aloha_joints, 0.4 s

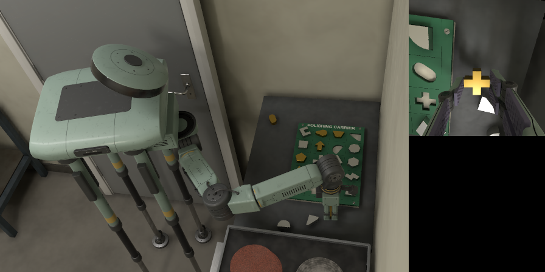R joints 73 101 -82 82 -80 99 19, 719 -295 53, 1 0 -100, -14 -99 0, 41. Torso joints 600. Base. Camera 557 -1157 1578, -14 63 -76, 98 -2 -19
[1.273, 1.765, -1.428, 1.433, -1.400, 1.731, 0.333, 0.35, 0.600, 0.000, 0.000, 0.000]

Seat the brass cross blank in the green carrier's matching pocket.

[1.291, 1.809, -1.379, 1.640, -1.316, 1.742, 0.620, 0.30, 0.600, 0.000, 0.000, 0.000]
